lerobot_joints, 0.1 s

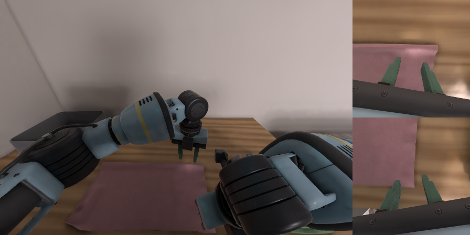R joints 126 32 -82 138 79 -98 90, 391 -97 826, 29 2 -96, 23 -97 5, 42. L joints 124 1 -78 72 84 -101 56, 555 -44 836, 1 0 -100, -25 -97 0, 42. Torso joints 254. Base. Head 0 30. Camera 250 0 1179, 87 0 -50, 0 -100 0
{"right_j1.pos": 126.2, "right_j2.pos": 31.9, "right_j3.pos": -82.4, "right_j4.pos": 137.8, "right_j5.pos": 79.1, "right_j6.pos": -98.4, "right_j7.pos": 90.4, "right_grip.pos": 38, "left_j1.pos": 124.5, "left_j2.pos": 1.2, "left_j3.pos": -77.5, "left_j4.pos": 72.1, "left_j5.pos": 84.1, "left_j6.pos": -101.2, "left_j7.pos": 55.8, "left_grip.pos": 38, "t1.pos": 254.4, "forward.pos": 0.0, "left.pos": 0.0, "turn_left.pos": 0.0, "pan.pos": 0.0, "tilt.pos": 30.0}

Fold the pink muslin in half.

{"right_j1.pos": 125.0, "right_j2.pos": 31.6, "right_j3.pos": -82.7, "right_j4.pos": 137.3, "right_j5.pos": 78.5, "right_j6.pos": -99.0, "right_j7.pos": 96.7, "right_grip.pos": 38, "left_j1.pos": 123.5, "left_j2.pos": -3.9, "left_j3.pos": -77.9, "left_j4.pos": 65.8, "left_j5.pos": 83.0, "left_j6.pos": -100.4, "left_j7.pos": 61.0, "left_grip.pos": 38, "t1.pos": 254.4, "forward.pos": 0.0, "left.pos": -0.1, "turn_left.pos": 0.0, "pan.pos": 0.0, "tilt.pos": 30.0}
